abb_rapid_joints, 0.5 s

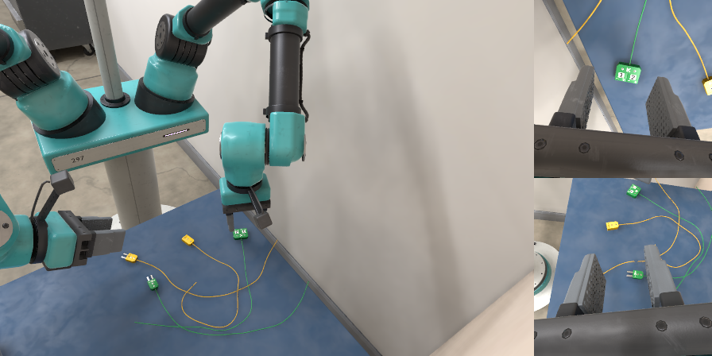R joints 6 37 96 47 64 35, 587 -171 966, -2 88 -47, 94 19 30, 42. L joints -9 44 95 144 -42 13, 624 86 896, 13 4 -99, -38 -92 -9, 54. Camera 1008 -196 1486, -55 46 -69, 54 83 12
T_ROB_R: MoveAbsJ [5.5,37.3,95.7,47.4,63.6,35.1], vmax, fine, tool0;
T_ROB_R: g_MoveTo 41.6;
T_ROB_L: MoveAbsJ [-8.9,44.2,95.4,143.9,-41.7,12.5], vmax, fine, tool0;
T_ROB_L: g_MoveTo 54.0;

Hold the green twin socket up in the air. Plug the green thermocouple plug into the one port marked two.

T_ROB_R: MoveAbsJ [-3.8,53.5,73.6,17.2,91.6,26.7], vmax, fine, tool0;
T_ROB_L: MoveAbsJ [-7.7,46.4,93.0,150.5,-44.0,7.0], vmax, fine, tool0;
